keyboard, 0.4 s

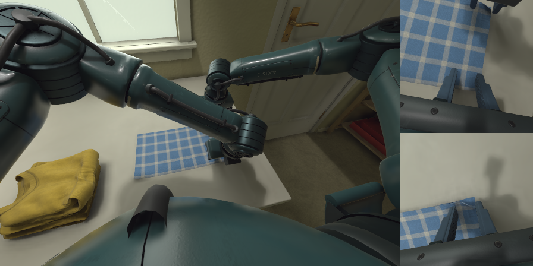R 41 399 411, -5 98 20, 97 -1 25, 32. L 63 398 274, -11 88 45, 98 1 21, 32. Base. Head -14 49. Camera 1228, 0 75 66, 100 0 0

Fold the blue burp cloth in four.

R> f8 L> d3 f8 w2 q1
